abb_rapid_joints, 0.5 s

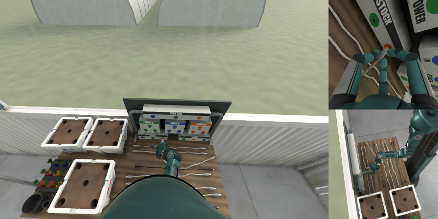R joints 19 -5 93 43 -72 21, 502 -36 842, 81 -6 -59, 23 -89 40, 16, tips 0 -15 155, 18 11 153, -11 6 152. Torso joints 759. Base. Camera 109 -8 1652, 67 -7 -74, -10 -100 0
MoveAbsJ [18.7,-5.0,93.0,42.8,-72.4,21.2], vmax, fine, tool0;
g_MoveTo 16.0;
Set_thumb [0.0,-15.2,154.7];
Set_index [18.5,10.7,152.5];
Set_middle [-10.7,6.2,151.6];
Set_torso [758.5];
Set_base [0.0,0.0,0.0];

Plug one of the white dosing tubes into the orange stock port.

MoveAbsJ [18.5,-3.9,91.9,42.7,-72.2,21.4], vmax, fine, tool0;
g_MoveTo 1.2;
Set_thumb [0.0,4.1,145.5];
Set_index [17.7,10.3,152.6];
Set_middle [11.5,-6.6,136.4];
Set_base [-0.1,0.0,0.0];
